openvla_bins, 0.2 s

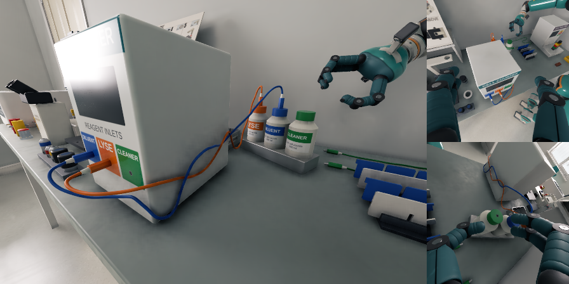R 272 -113 354, -85 52 10, -44 -80 41, 39, tips 0 -29 129, 12 28 131, -12 28 131. L -246 -268 118, 69 40 60, 53 29 -80, 126, tips 0 75 145, 12 -74 147, -12 -74 147. Base. Camera 201, 0 -94 -33

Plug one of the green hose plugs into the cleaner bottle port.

136 137 124 153 104 100 79 128 128 128 128 128 128 128 128 128 128 128 128 128 128 128 255 128 128 128 128 128 128 128 128 128 128 128 128
